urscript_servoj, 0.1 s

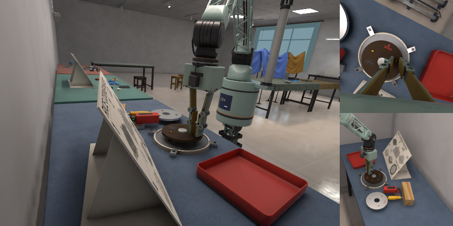R joints -33 53 84 0 43 -163, 787 487 69, 0 0 -100, -28 96 0, 20. Torso joints 157. Camera 1217 1007 336, -49 -82 -30, -87 49 8
servoj([-0.5729, 0.9252, 1.4650, -0.0050, 0.7526, -2.8474])
rq_move(225)
set_torso([0.157])

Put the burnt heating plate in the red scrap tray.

servoj([-0.5683, 0.9128, 1.4749, 0.0082, 0.7457, -2.8180])
